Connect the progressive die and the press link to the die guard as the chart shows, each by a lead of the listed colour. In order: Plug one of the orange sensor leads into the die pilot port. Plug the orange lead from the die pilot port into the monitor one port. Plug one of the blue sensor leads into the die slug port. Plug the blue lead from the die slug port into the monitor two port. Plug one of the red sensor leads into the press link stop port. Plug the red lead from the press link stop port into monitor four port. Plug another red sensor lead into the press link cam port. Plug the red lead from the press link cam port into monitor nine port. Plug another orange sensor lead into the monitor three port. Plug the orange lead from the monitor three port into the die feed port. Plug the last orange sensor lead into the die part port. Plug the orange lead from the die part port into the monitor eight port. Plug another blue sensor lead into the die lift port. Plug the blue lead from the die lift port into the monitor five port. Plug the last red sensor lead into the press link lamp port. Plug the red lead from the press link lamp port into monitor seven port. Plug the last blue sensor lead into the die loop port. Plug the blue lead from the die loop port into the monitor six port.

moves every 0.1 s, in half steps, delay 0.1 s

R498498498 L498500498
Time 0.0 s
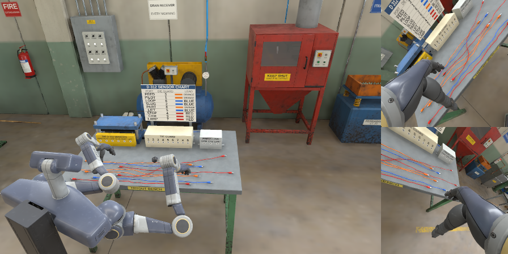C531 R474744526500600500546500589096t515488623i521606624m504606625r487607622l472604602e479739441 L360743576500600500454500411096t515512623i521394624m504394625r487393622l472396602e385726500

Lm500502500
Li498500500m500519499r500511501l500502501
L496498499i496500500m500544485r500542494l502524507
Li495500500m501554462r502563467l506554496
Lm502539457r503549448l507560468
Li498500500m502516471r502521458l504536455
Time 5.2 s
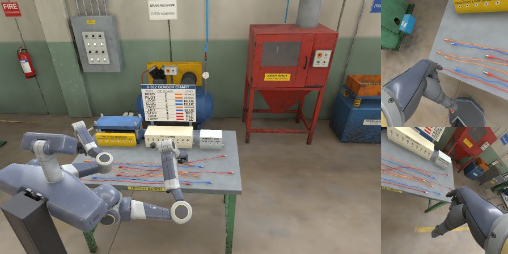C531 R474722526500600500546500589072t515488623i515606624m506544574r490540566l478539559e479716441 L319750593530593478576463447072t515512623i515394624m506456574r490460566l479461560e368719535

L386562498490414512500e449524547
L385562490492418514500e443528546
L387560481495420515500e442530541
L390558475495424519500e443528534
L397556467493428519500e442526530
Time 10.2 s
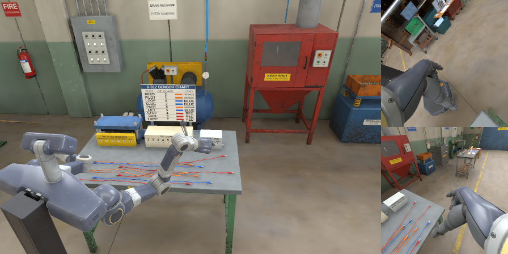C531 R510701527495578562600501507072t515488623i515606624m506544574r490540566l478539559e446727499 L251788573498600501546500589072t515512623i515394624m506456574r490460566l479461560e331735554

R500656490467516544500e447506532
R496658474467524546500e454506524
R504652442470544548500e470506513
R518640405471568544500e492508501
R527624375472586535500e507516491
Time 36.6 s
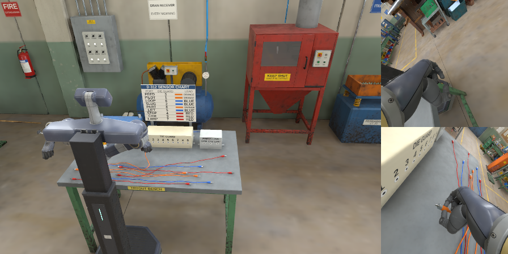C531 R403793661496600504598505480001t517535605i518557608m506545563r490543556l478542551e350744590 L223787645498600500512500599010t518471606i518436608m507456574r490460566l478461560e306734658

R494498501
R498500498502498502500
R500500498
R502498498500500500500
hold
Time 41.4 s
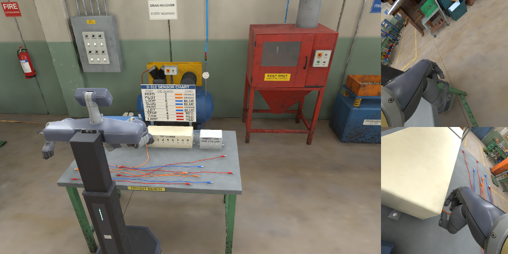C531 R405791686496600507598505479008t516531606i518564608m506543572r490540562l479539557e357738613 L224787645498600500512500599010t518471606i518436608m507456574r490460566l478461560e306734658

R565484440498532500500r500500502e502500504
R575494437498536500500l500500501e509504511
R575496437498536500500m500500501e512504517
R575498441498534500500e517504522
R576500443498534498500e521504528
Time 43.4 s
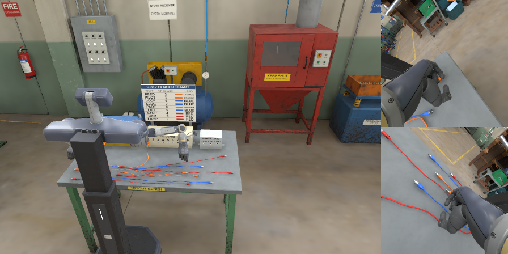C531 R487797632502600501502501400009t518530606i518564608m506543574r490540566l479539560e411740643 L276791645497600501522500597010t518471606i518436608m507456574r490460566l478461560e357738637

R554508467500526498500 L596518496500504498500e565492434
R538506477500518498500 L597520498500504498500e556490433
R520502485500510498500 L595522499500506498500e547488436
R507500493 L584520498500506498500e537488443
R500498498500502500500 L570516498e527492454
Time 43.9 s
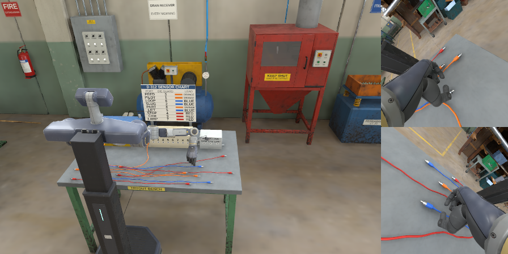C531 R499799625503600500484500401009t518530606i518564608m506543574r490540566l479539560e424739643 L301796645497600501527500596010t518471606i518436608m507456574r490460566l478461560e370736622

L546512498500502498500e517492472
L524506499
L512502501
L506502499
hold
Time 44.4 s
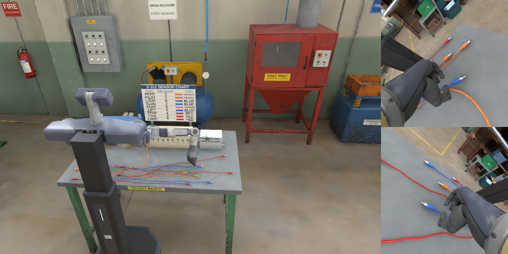C531 R499799625502600500483500401009t518530606i518564608m506543574r490540566l479539560e425739642 L313798645498600501529500596010t518471606i518436608m507456574r490460566l478461560e375734614

hold
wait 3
R496498498 L496500498
R494496499 L494500499
hold
hold
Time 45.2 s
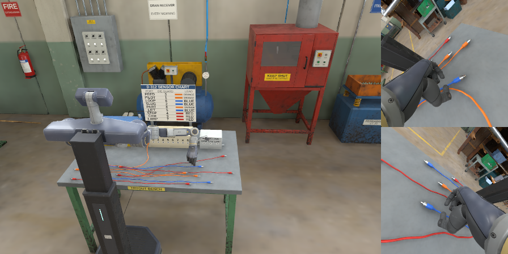C531 R499799625502600500483500401009t518530606i518564608m506543574r490540566l479539560e424739643 L313799645498600501529500596010t518471606i518436608m507456574r490460566l478461560e374734614

hold
L486510500500504502500
L474522503
L472532503500504500500
L476536503502504500500
L486534502
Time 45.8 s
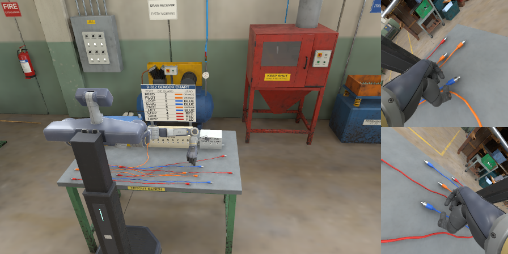C531 R499799625502600500483500401009t518530606i518564608m506543574r490540566l479539560e424739643 L308804646497600501532500595010t518471606i518436608m507456574r490460566l478461560e372739616

L494528499
L498516498
hold
Lt500495500i500504501
hold
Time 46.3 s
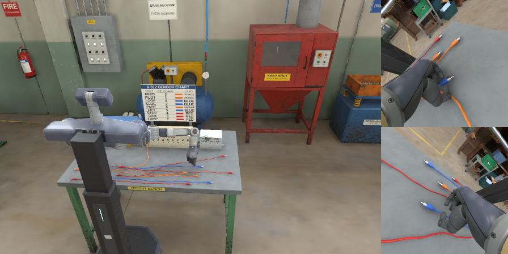C531 R499799625502600500483500401009t518530606i518564608m506543574r490540566l479539560e424739643 L307808646497600502532500595010t518470606i518436607m507456574r490460566l478461560e371741616

hold
Li500504501
hold
Lt500497500i500501501
Lt501494498i501506498m500500499r500500499l500500499
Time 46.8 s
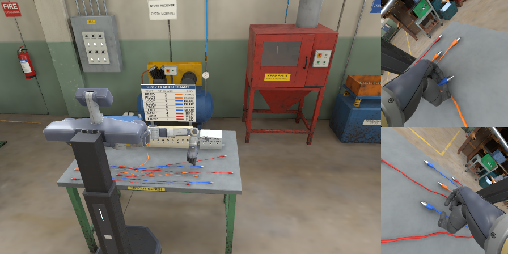C531 R499799625502600500483500401009t518530606i518564608m506543574r490540566l479539560e424739643 L307808646496600501532500595004t518467606i518441607m507456574r490460566l478461560e371741616

Lt501487493i502512493m500500497r500500497l501500497
Lt502481489i504518489
Li503516491m500500497r500500497l501499497
R498498498 Lm500500497r500500497l501499497
Lm500500497
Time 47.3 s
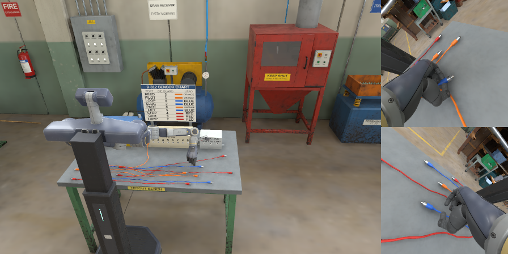C531 R499799625502600500483500401009t518530606i518564608m506543574r490540566l479539560e424739643 L307808646497600502532500595000t518465605i519442606m507456570r490460562l479460556e371741616

Lm500500497r500500497l500500498
hold
Li502517491m500500497r500499497l500500498
L498498496
L498488496t502482490m500500497l500499498
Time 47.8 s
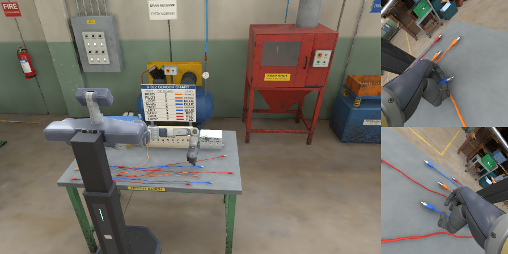C531 R499799625502600500483500401009t518530606i518564608m506543574r490540566l479539560e424739643 L307808646497600501532500595000t517464605i520442607m507456565r490459558l479460553e371741616

L498466498500504498500e509482505
L502440502500506498500i503518489m500499498r499499499l500499499e514472502
L511440507500514500500e517476488
L520462514500526500500e515486476
L526482519502534498500t503481489r500498499l500499500e514494468
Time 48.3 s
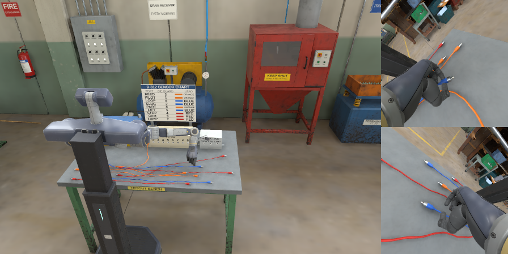C531 R499799625502600500483500401009t518530606i518564608m506543574r490540566l479539560e424739643 L310796648498600502543499590001t517464605i518442607m507455562r490458556l478459551e374735613

L527492521502536498500e512500466
L527496521502536498500e510502467
L526498519502536498500e508502469
L524498519502536500500e508502469
L524496519502536500500
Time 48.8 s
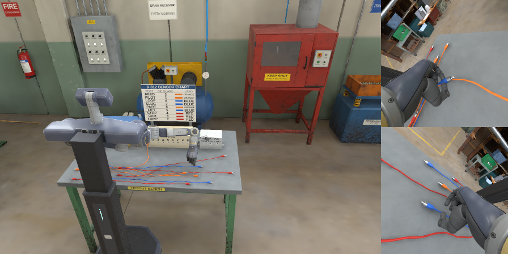C531 R499799625502600500483500401009t518530606i518564608m506543574r490540566l479539560e424739643 L318795654500600503572497570000t516464605i518442607m507455562r490457556l478458551e377736604

L527496521502536498500
L527496521502536498500
L527496521502536498500
L526498519502536498500
L524498519502536498500
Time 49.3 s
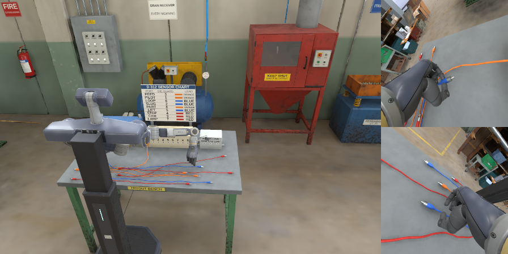C531 R499799625502600500483500401009t518530606i518564608m506543574r490540566l479539560e424739643 L326794660503600504591495541000t516464605i518442607m507455562r490457556l478458551e378737595

L526496519502536498500e502498480
L527496521502536498500e502496482
L527496521502536498500e500502482
L524496519502534498500e500504482
L520498516502530498500e498504486
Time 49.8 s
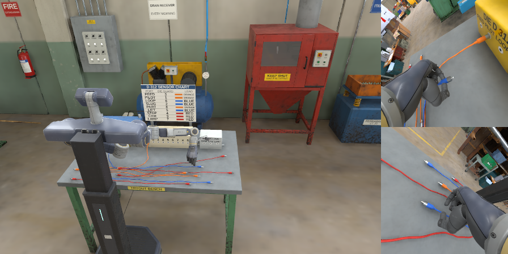C531 R499799625502600500483500401009t518530606i518564608m506543574r490540566l479539560e424739643 L334793666506600503600493507000t516464605i518442607m507455562r490457556l478458551e378737590

L516498512502524500500e499502490
L509498507502514500500e500502496
L504498502502506500500
L500498500500504500500
hold
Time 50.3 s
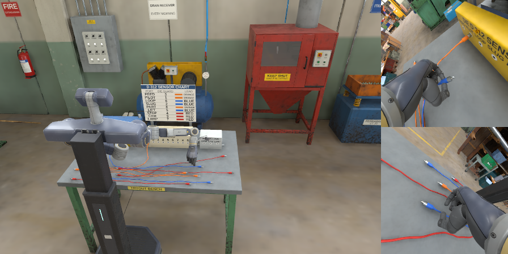C531 R499799625502600500483500401009t518530606i518564608m506543574r490540566l479539560e424739643 L337793668507600503600493494000t516464605i518442607m507455562r490457556l478458551e378738588

hold
hold
hold
hold
hold
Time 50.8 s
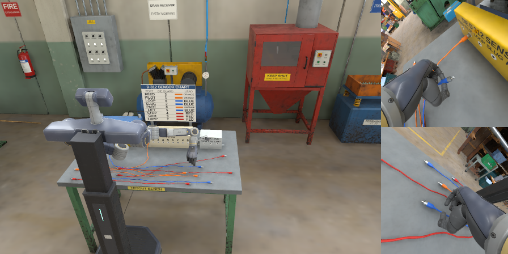C531 R499799625502600500483500401009t518530606i518564608m506543574r490540566l479539560e424739643 L337793668507600503600493494000t516464605i518442607m507455562r490457556l478458551e378738588

L500500514500498500500
L502502532500496500500
L504504552500494498500
L506506568500492498500
L506508568500494500500e491490574
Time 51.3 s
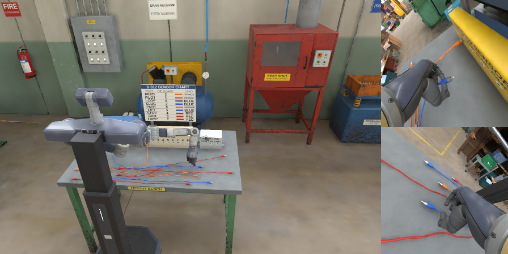C531 R499799625502600500483500401009t518530606i518564608m506543574r490540566l479539560e424739643 L338794680507600502600493498000t516464605i518442607m507455562r490457556l478458551e377738600

L505508558e489490562
L503506544502498500500
L502506532
L501504524
L500500520
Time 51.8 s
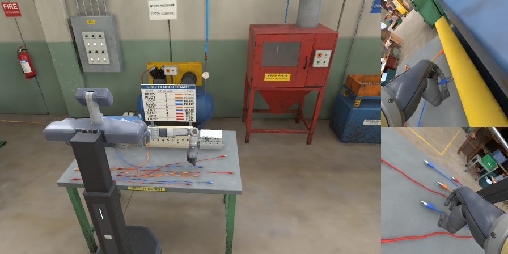C531 R499799625502600500483500401009t518530606i518564608m506543574r490540566l479539560e424739643 L340796692507600503600493500000t516464605i518442607m507455562r490457556l478458551e375736612

L500498518
L500498514
L501498512
L502498514
L502498516
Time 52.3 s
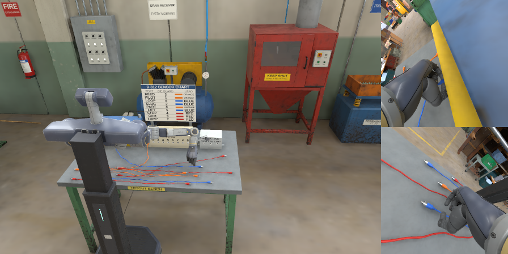C531 R499799625502600500483500401009t518530606i518564608m506543574r490540566l479539560e424739643 L340796695507600503600493501000t515464605i518442608m507455562r490457556l478458551e373736616

L504498520
L507498521t506483490i504519487
L504496520
L504496514
hold
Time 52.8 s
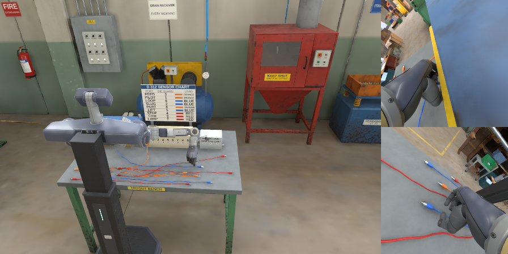C531 R499799625502600500483500401009t518530606i518564608m506543574r490540566l479539560e424739642 L340796697507600503600493501000t514463604i518441609m507455562r490457556l478458551e372736618

hold
hold
R510508499500498500500 L500496500
R522514497500496500500 L497496488500500500500t504487494i503515491e509494489
R530520494500496500500 L497498488t501495498i501506497
R529524490500496498500 Lt499500500i500499500
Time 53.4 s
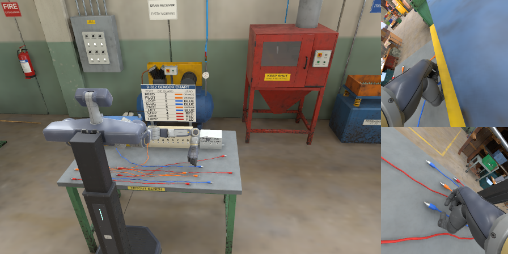C531 R501800625502600500485500401009t518530606i518564608m506543574r490540566l479539560e427739642 L340796697507600503600493501000t516463604i518441609m507455562r490457556l478458551e373735617

R519522490 Lt499502500i500498500
R507516493 L497496490t499503501i500497500
R500514498 L495484489t499504501i500497499
R498516498 L494468483t501505502i499496499m500501505r500502503l501502503
R498514498 L492456469t502503500i499498499m500502507r500501503l500501503
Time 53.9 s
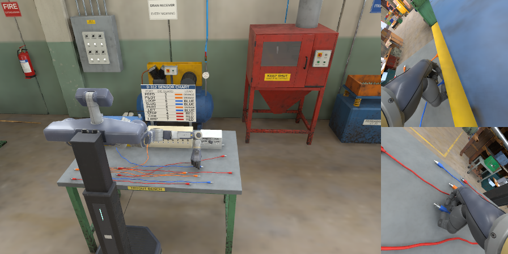C531 R506807624503600499487500401009t518530606i518564608m506543574r490540566l479539560e431742639 L340793695507600503600493501007t514468606i518437609m507455563r490457556l478458551e375734614

R498510498t500504500i501496500 L491452455t503501500m500501508r500502506l500501504
Rt500505500 L492464453t502500500m500500506r500501503e518488462
Ri500496501 L493480461500500500500m499500504
Ri500496501 L495492478r500500502l501502503
Rt500499499i500498499 Lm500500502
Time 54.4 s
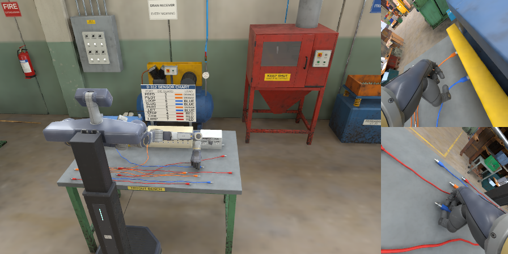C531 R506808623504600499486500401003t517534606i518561607m506543574r490540566l479539560e431743639 L338784684507600503600493501009t517470606i517435608m506457573r490459561l478460556e378732605

Rt501507496i501492496m500500498r500501498l500501498 Lr500500502l501501503
Rt502514492i503486492m500500497r500500497l501500497 Lr500500502
Rt502516492i503485492m500500497r500500497l501500497 Lr500500502
R498504500t502516492i503484493m500500497r500500497l501501497
Rm500500497r500500497l501500498 L498500496r500501501
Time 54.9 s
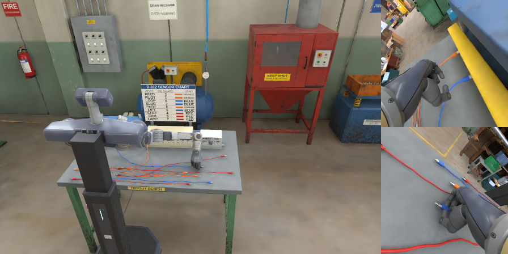C531 R506808624503600499486499401000t517536604i519558605m506543571r490540563l479539557e432743639 L338785684507600503600493501009t517470606i517435608m506457574r490459565l479461559e378732605

Ri503484492m500500497r500500497l500500498 L489500495500496500500
Rt503516491m500500497r500500497l500500498 L477500491500492500500
L456500485500484500500
Rm500500497r500501497l500501498 L437502477500478500500
L420502471498472500500e491502525
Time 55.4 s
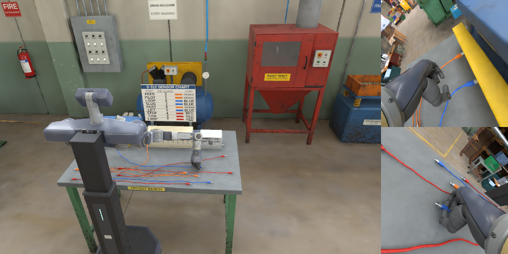C531 R506808624503600499486499401000t518536605i519558606m507543566r490540559l479540553e432743639 L331785682507600503599493510009t517470606i517435608m506457574r490460566l479461559e377734607

L410500469498468502500e488498536
Rm500501498r499501499l500501499 L405500467498466502500e485502540
R498504500 L405502465498466502500e481506545
R496494500 L405502467500466502500e476506549
R496480500502498502500m500501499r500502499 L405502467500466502500e470506554
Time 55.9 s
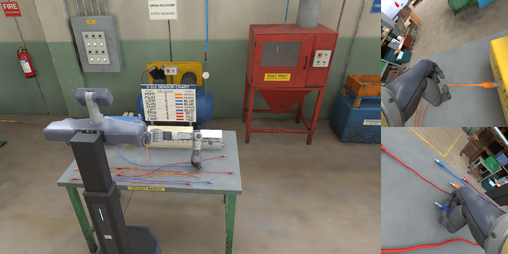C531 R506808624503600499486499401000t518536605i519558606m507544563r490542557l478541551e432743639 L308785674504600504593495537009t517470606i517435608m506457574r490460566l479461559e374734616

R492454503502496502500e486478516 L405502465498466500500e465506559
R480436504502492500500e470474520 L403502465498466500500e457506564
R455446511502482502500e440488517 L403502465498466502500e451504564
R434468520502472502500e415502510 L403502465498466502500e445504563
R425484527504466503500e403508502 L405502467498466502500e437504564
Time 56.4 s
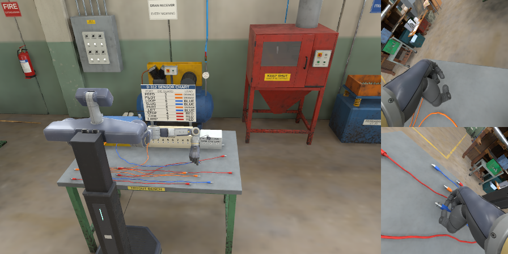C531 R499797626502600502497502400001t518536605i518558607m507545562r490543556l478542551e418739643 L279786664502600503573496568009t517470606i517435608m506457574r490460566l479461559e360735636

R423492527504464503500e404510491 L405502467500466502500e429502561
R424496525502464504500e406510485 L405502467500468502500e422502558
R424496525504466503500e409506479 L407502467498468502500e414500555
R422498525505466505500e412504472 L407502465498466502500e409498551
R423498527504466503500e416504468 L405502465500466502500e401496544
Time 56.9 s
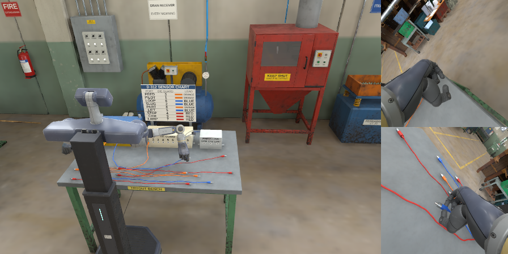C531 R478795634498600506531506405001t518536605i518558607m507545562r490543556l478542551e391741638 L253787655500600502547498588009t517470606i517435608m506457574r490460566l479461559e338735652

R425498527504466503500e421502463 L405502467500466502500e396496537
R425496527505464505500e427500458 L409500467498468502500e394494527
R424496525505464505500e430498454 L420500469498470502500e401492518
R424498525504466503500e434498452 L432500474500474502500e414492508
R427498527504466503500e440496451 L453500481500482502500e440494503
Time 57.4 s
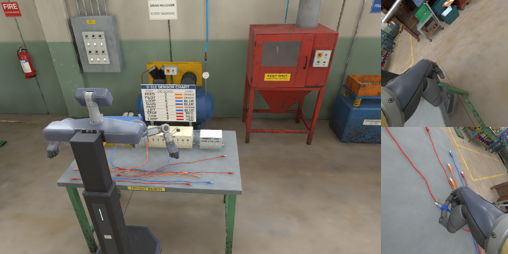C531 R458794642492599508558511419001t518536605i518558607m507545562r490543556l478542551e374742629 L230787647498600500521500598009t517470606i517435608m506457574r490460566l479461559e314733658

R427498529505464505500e446494450 L472498487500490502500
R429498527505464505500e452494449 L489498493
R429498527505466505500e455496447
R427498527504466503500e462496448
R427496527504466503500e464494448 L502498498
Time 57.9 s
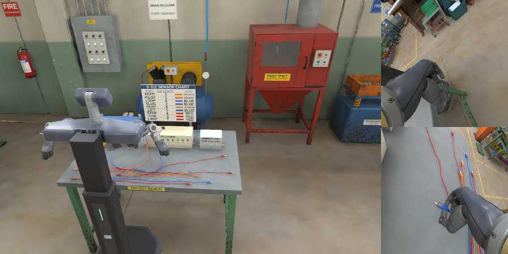C531 R437794650486599509581517444001t518536605i518558607m507545562r490543556l478542551e359741614 L222788645498600500511500599009t517470606i517435608m506457574r490460566l479461559e305732658

R425496527505464505500e470494451
R427496527505466505500e474494455
R434498524504470503500e481496462
R446498521504474503500e486496469
R463498514502482502500e492498481
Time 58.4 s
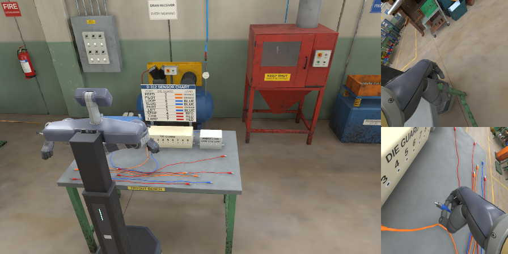C531 R416793658480598507594521473001t518536605i518558607m507545562r490543556l478542551e351739600 L222788645498600500512500599009t517470606i517435608m506457574r490460566l479461559e305732658

R481500506502490502500e495498491
R492500501502494502500
R498498500
R500498500t502516491i504484489
R500500498
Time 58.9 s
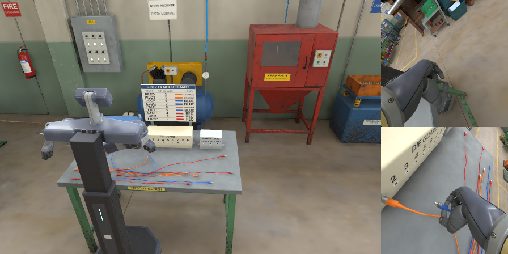C531 R410793660478597507596523484001t518536605i518558607m507545562r490543556l478542551e349739597 L222788645498600500512500599009t517470606i517435608m506457574r490460566l479461559e305732658

hold
hold
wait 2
R504500498
R506500497 L506498497
R505500495
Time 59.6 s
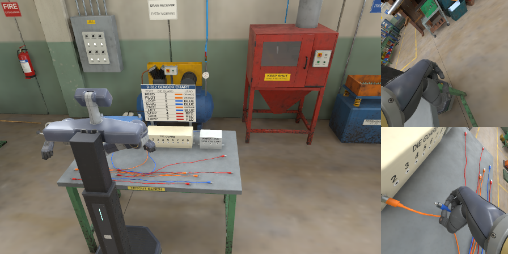C531 R410793660478597507596523484001t518536605i519558606m507545562r490543556l478542551e349739597 L223788645498600500512500599009t517470606i517435608m506457574r490460566l479461559e305732658

hold
L502498498
hold
R502500500
R503500510500498500500
R505500524
R507502545500496500500
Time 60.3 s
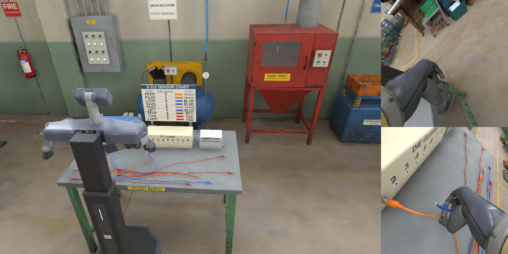C531 R411793662478597506596523484001t518536605i519558606m507545562r490543556l478542551e350739599 L223788645498600500512500599009t517470606i517435608m506457574r490460566l479461559e306733659

R508504566500494500500
R508506568e523492556
R507508560502498500500e522490550
R508508547
R506506534
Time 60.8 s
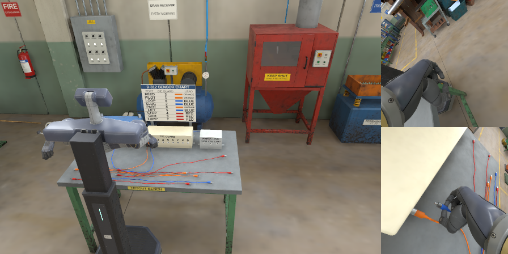C531 R413795679478597505597522488001t518536605i519558606m507545562r490543556l478542551e356738612 L223788645498600500512500599009t517470606i517435608m506457574r490460566l479461559e306733659

R505502524
R502500520
R504500516
R504498514
R501498512
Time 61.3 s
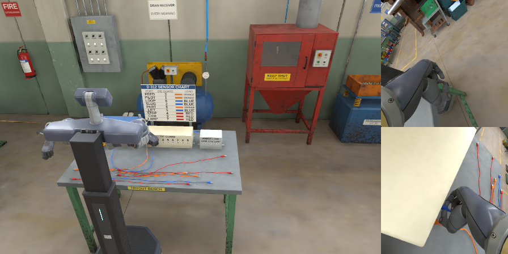C531 R413796685478597505597522488001t518536605i518558606m507545562r490543556l478542551e359737617 L223788645498600500512500599009t517470606i517435608m506457574r490460566l479461559e306733659

R502498514
R500498516
R500498518 L502498500
R498498520
R499496524
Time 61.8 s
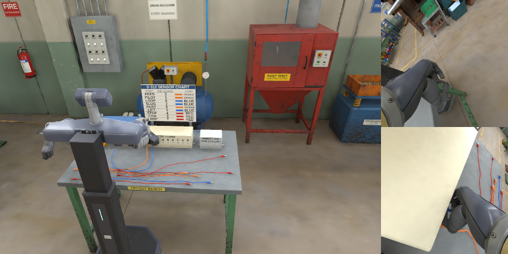C531 R414796687478597505597522487000t516536605i518558606m507545562r490543556l478542551e361737619 L223787644498600501512500599009t517470606i517435608m506457574r490460566l479461559e306733658

hold
hold
R500498500
R503498490500500500500t504512493i503487493
R503498488t501504498i501495498
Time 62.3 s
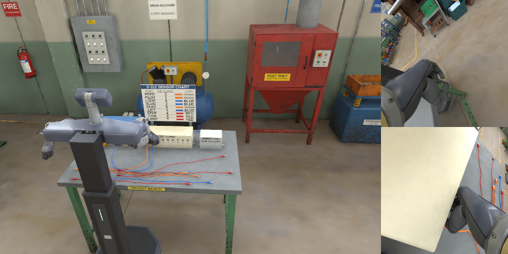C531 R414796688478597506597522487000t515536605i518558606m507545562r490543556l478542551e361737619 L223787644498600501512500599009t517470606i517435608m506457574r490460566l479461559e306733658

Rt499500500i500501500
Rt499499500i500502500
Rt499497500i500503500
R501500494t499497500
hold
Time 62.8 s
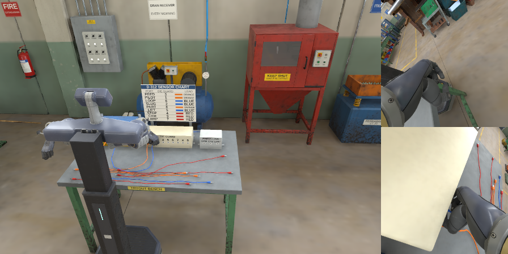C531 R414796687478598505597522487004t515534606i518561607m507545562r490543556l478542551e360737618 L223787645498600500511500599009t517470606i517435608m506457574r490460566l479461559e306733659

Rt500499500i499501500m500499503r500498502l500499501
Rt501499500i499502500m500498507r500499504l501497503
Rt502499500m500498507r500499503l501498505
R502496496t502499501m500500505
R503488492r500500502l500500503e496490502
